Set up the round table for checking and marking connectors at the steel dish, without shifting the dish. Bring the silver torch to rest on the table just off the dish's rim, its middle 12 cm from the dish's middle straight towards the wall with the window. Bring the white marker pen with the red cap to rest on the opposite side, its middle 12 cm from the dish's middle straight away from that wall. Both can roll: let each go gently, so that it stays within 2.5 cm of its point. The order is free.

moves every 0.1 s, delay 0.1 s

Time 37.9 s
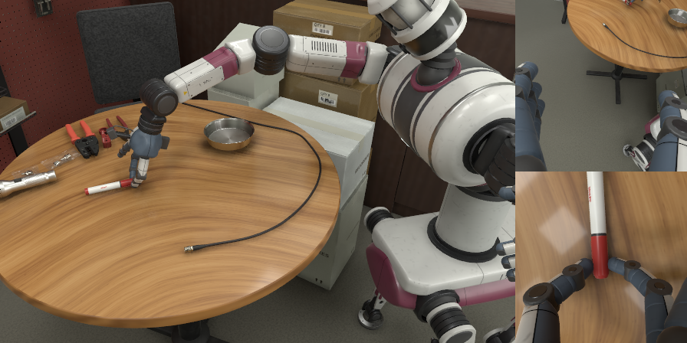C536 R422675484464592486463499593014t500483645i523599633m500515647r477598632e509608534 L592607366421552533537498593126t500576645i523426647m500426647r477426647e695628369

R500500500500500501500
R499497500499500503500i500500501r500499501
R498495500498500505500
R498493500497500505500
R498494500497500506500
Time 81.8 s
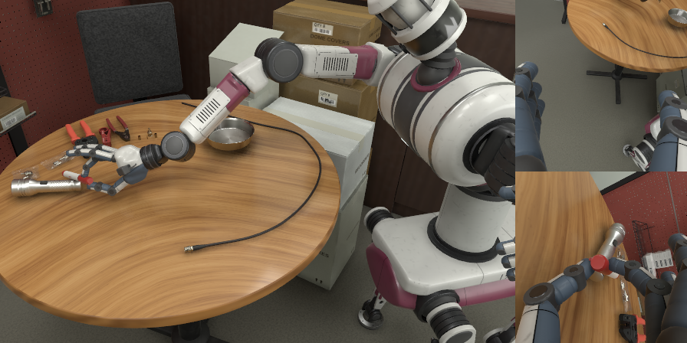C536 R400665468406532488466411530012t500485644i523577645m500514646r477578645e514604507 L592607366421552533537498593126t500576645i523426647m500426647r477426647e695628369

R506502486500507499500
R506502486500507499500
R507502486500508498500
R507502485500508498500
R507503485501507498500
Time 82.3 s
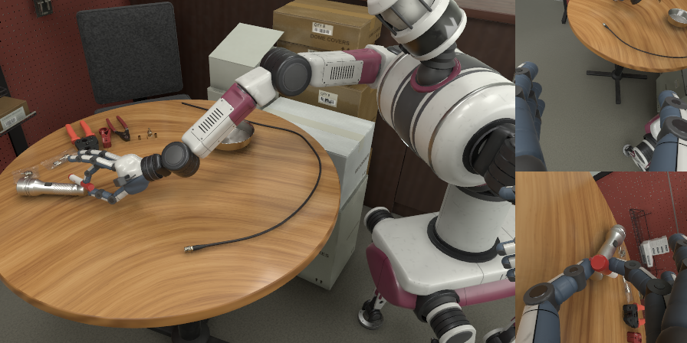C536 R403665461406533503470411534012t500485644i523577645m500514646r477578645e518608495 L592607366421552533537498593126t500576645i523426647m500426647r477426647e695628369

R505503488500506499500
R503502491500504499500
R501499496
R499496499499501499500
R499492502
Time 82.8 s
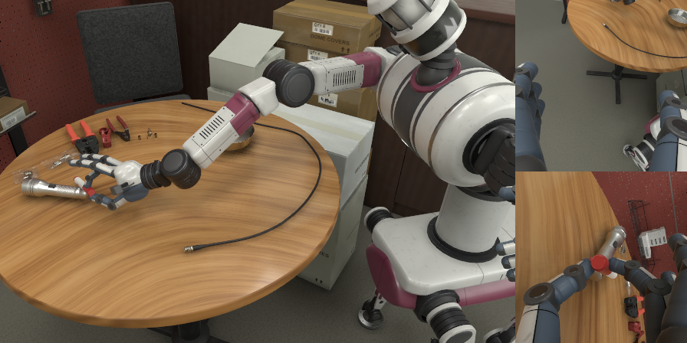C536 R405665458406533509471410534012t500485644i523577645m500514646r477578645e519612492 L592607366421552533537498593126t500576645i523426647m500426647r477426647e695628369

R498487502
R498483502
R499483501
R500489500
hold
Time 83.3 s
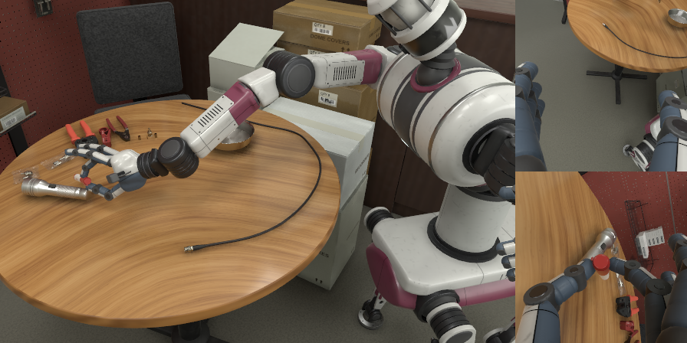C536 R404658459406534509471411535011t500485644i523577645m500514646r477578645e519607493 L592607366421552533537498593126t500576645i523426647m500426647r477426647e695628369

hold
hold
R505494508499500499500t500518492m500473487
R510489517498501497500t500516493m500476489
R516483527497502495500t500514494m500478491e507455512
R519484533495503493500t500513495m500480492
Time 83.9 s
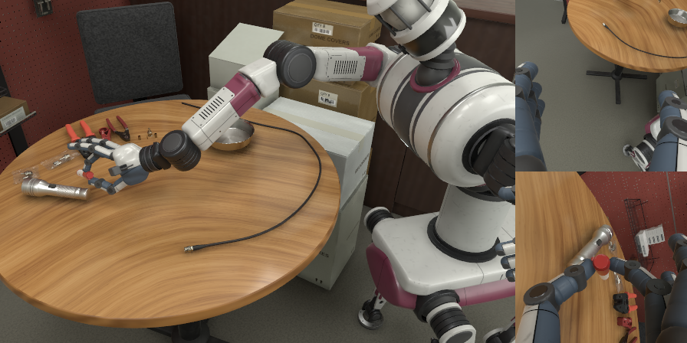C536 R407654463407537509469412537012t500485644i523577645m500515646r477578645e521594497 L592607366421552533537498593126t500576645i523426647m500426647r477426647e695628369

R521484542493505490500t500512495
R523487546491506487500t500511495m500481492
R523487548490506485500
R524488548489506485500t500511496m500482493
R523489547489506486500t500510496m500482492
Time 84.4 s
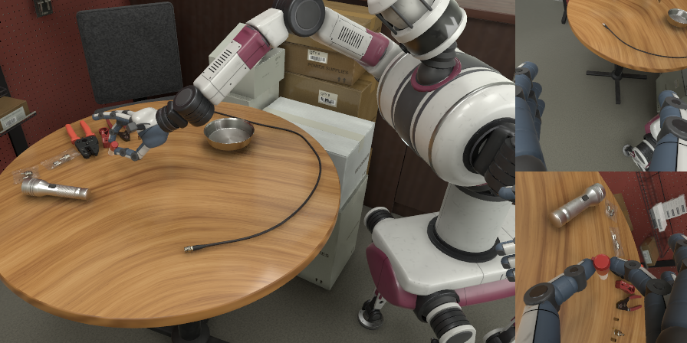C536 R417647484416553510458425551012t500485644i523577645m500515647r477578645e525574512 L592607366421552533537498593126t500576645i523426647m500426647r477426647e695628369

R522491544490506486500e501489575
R523491545490505486500e497506594
R524491548490505486500e502517595
R526490548490505487500e507523583
R527492547491505487500e513526574
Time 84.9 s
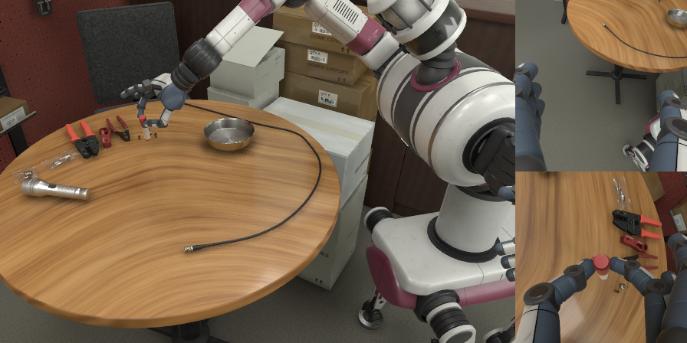C536 R430642508433574506448448568012t500485644i523577645m500515647r477578645e526570552 L592607367421552533537498593126t500576645i523426647m500426647r477426647e695628369

R528495548491505487500e517526564
R530497548491505488500e518530557
R530499546492505488500e519535552
R530499546492505488500e520539547
R531499546492505488500e522539542
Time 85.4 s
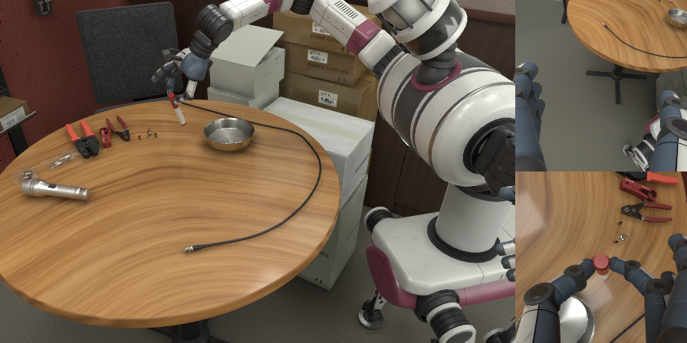C536 R446639532450587497446471579012t500485644i523577645m500515647r477578645e535585585 L592607366421552533537498593126t500576645i523426647m500426647r477426647e695628369

R532500546492505489500e522536536
R528506538493504490500e520530528
R522514528495503492500e515527519 Le499501499
R514519516497502495500e510522512
R509518507499501497500e506516507
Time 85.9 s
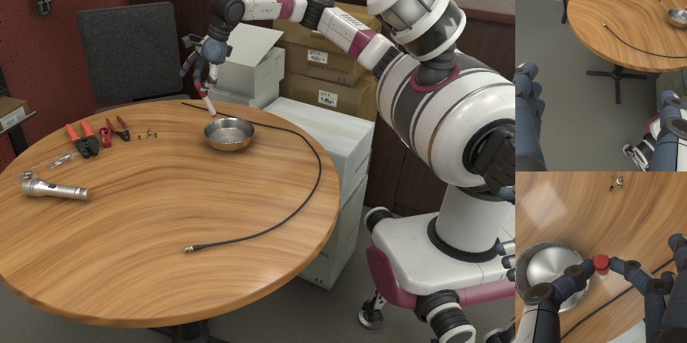C536 R462643553466593488449492586012t500485644i523577645m500515647r477578645e547605604 L592607366421552533537498593126t500576645i523426647m500426647r477426647e694628369

R504513502e502509503
R501506500e499504500
R500501500
hold
Rt500509497m500483493
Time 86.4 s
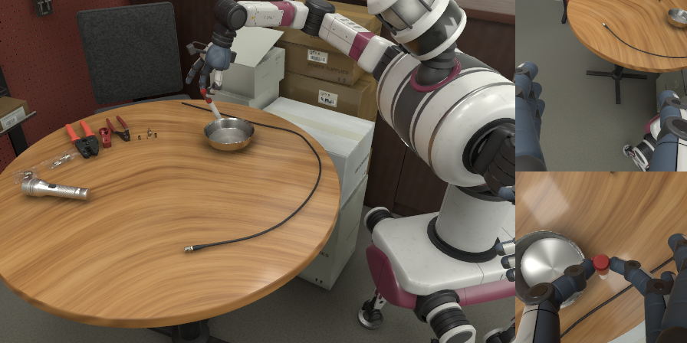C536 R464647554467594488449493586012t500485644i523577645m500515647r477578645e547607605 L592607366421552533537498593126t500576645i523426647m500426647r477426647e694628369

R500504501
R499508503t500508497m500484493
R495510501
R491509497
R488509493m500485494
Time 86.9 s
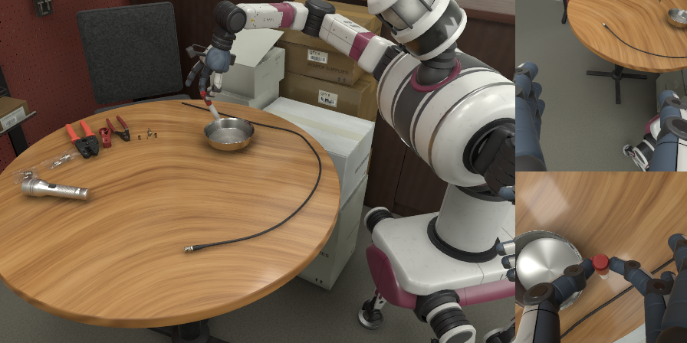C536 R463650555467594488449493586012t500485644i523577645m500515647r477578645e547608605 L592607366421552533537498593126t500576645i523426647m500426647r477426647e694628369

R487510493
R485513492
R484515492
R484515491
R484516492
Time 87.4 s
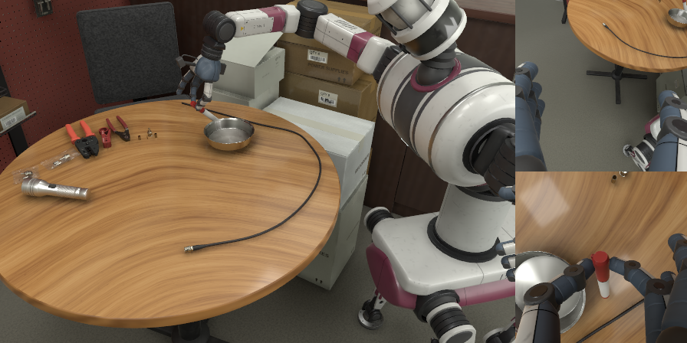C536 R455656551468594488449493586012t500485644i523577645m500515647r477578645e541607600 L592607366421552533537498593126t500576645i523426647m500426647r477426647e694628369

R485519493
R487519494
R490519495
R491518496
R492517497
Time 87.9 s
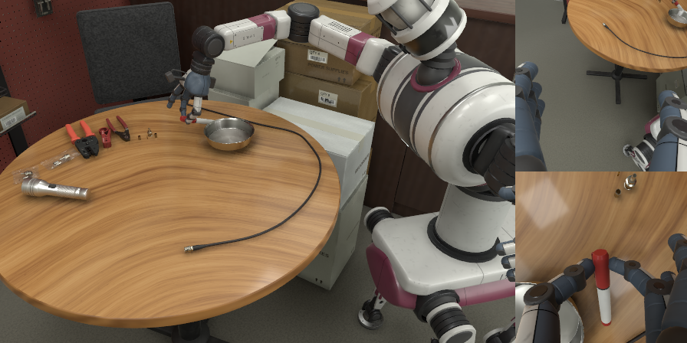C536 R448666547468594488449493586012t500485644i523577645m500515647r477578645e534609594 L592607366421552533537498593126t500576645i523426647m500426647r477426647e694628369

R494515498
R496512499
R497510500
R498509499t500506498m500487495
R498508499t500503499m500492497
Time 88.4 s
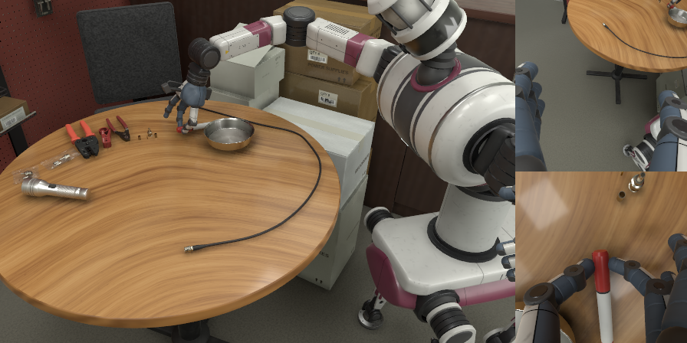C536 R445673546467594488449493586012t500485644i523577645m500515647r477578645e532611593 L592607366421552533537498593126t500576645i523426647m500426647r477426647e694628369

R499505500t500502499i500503499m500493497r500503499
Ri500505498r500505498
Ri500506497m500494498r500506497
Rt500504499i500505497r500505497
Rt500503499i500503498m500495498r500503498
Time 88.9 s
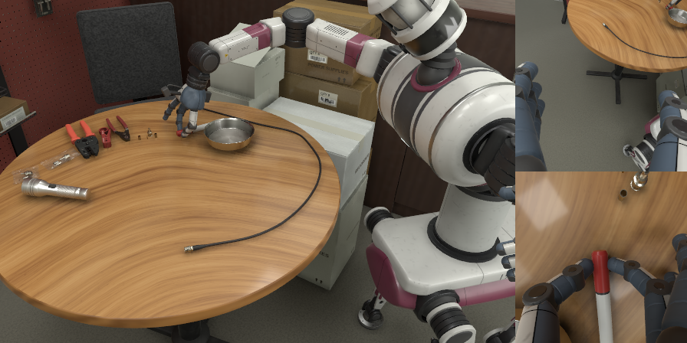C536 R445675546467594488449493586013t500483644i523582643m500514646r477582643e532611592 L592607366421552533537498593126t500576645i523426647m500426647r477426647e694628369

Rt500501500i500499500m500498499r500499500
Rt500499500i500497502m500501500r500497502
Rt500498500m500501500
Rt500496500m500502500
Rt500495500m500504500
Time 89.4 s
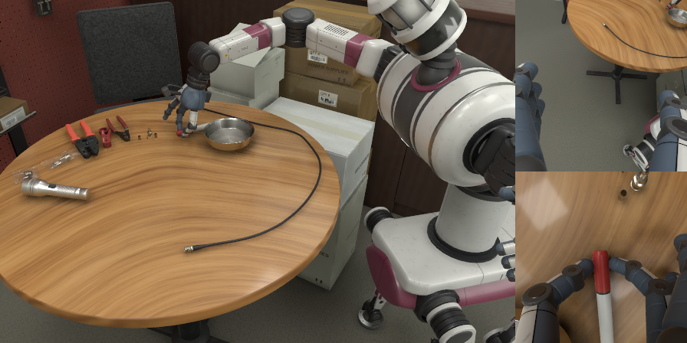C536 R445675546467594488449493586016t500482644i523582643m500517647r477582643e532611592 L592607366421552533537498593126t500576645i523426647m500426647r477426647e694628369

Rt500493501i500509495m500505500r500508495
Rt500493501i500514492r500514492
Rt500493501i500513491r500513491
Rt500494501i500510492r500512491
Rt500495501i500504497m500501500r500505496
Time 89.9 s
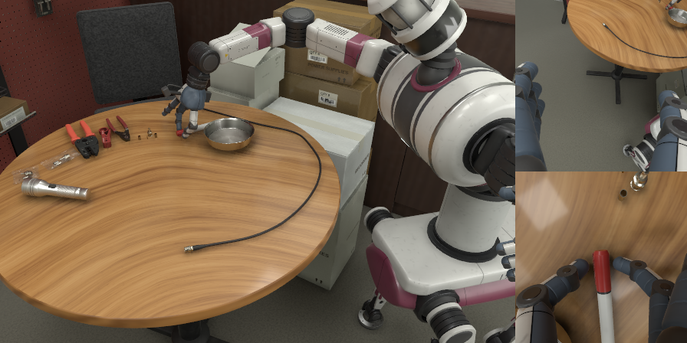C536 R445675546467594488449493586027t500476645i523595636m500521647r477595636e532611592 L592607366421552533537498593126t500576645i523426647m500426647r477426647e694628369

R501494500i500505496r500509493
R502484501i500505496r500507494
R503474501t500501500i500504497r500504496
R503470501t500499500i500504496m500504500
R499465497t500496500i500504496m500508500
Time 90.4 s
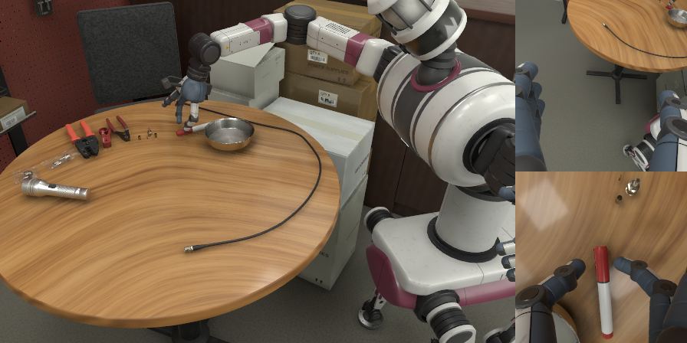C536 R446667546467594488449493586031t500473645i523599632m500522647r477602630e533609593 L592607366421552533537498593126t500576645i523426647m500426647r477426647e694628369

R494462492m500507500
R492468489i500502498
R492479490
R495490494
R498496498i500505495
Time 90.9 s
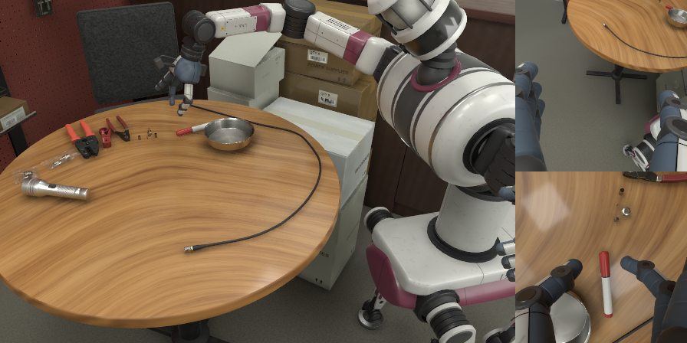C536 R443652542467594488449493586042t500469645i523597634m500530647r477602629e531603589 L592607366421552533537498593126t500576645i523426647m500426647r477426647e694628369

hold
hold
Ri500504497
Rt500495501i500501499m500504501r500497502
Rt500482504i500493505m500517503r500489509
Rt500468503i500482512m500528503r500480514
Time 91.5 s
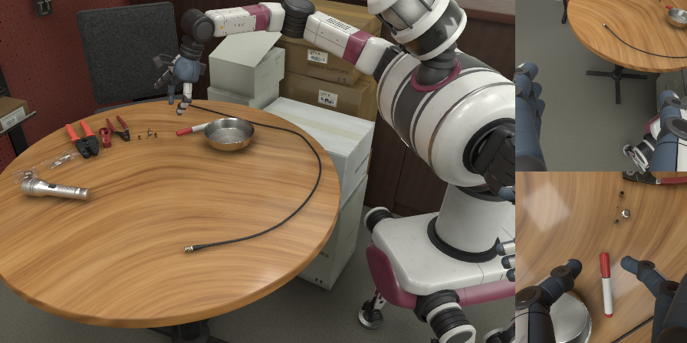C536 R443651542467594488449493586044t500468646i523599632m500530647r477602630e530603588 L592607366421552533537498593126t500576645i523426647m500426647r477426647e694628369

Rt500464499i500478512m500536499r500476514
Rt500469496i500482509m500525497r500481510
Rt500482496m500517496
Rt500491497
Rm500504499
